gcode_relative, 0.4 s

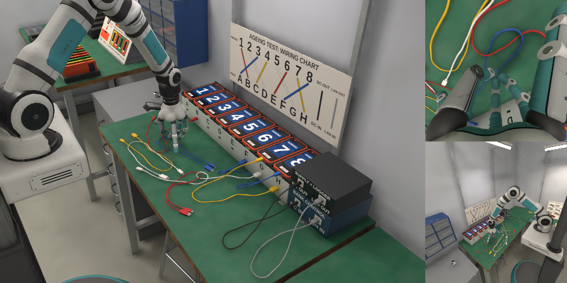R 543 185 51, 2 -1 -100, 99 -10 2, 6, tips 0 -10 146, 112 -36 130, 7 8 146, -7 9 146, -111 -36 131. Base. Camera 38 -933 861, 42 71 -57, 85 -52 -1

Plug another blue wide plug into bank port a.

G91 G1 X-0.7 Y-1.9 Z-31.8 A0.5 B0.9 C-2.4 S0.0
M100 (thumb) 0.0 5.0 -2.5
M100 (index) -3.2 0.1 3.1
M100 (middle) -2.7 -3.3 -2.4
M100 (ring) 2.3 -3.4 -2.4
M100 (little) 3.7 0.8 2.5
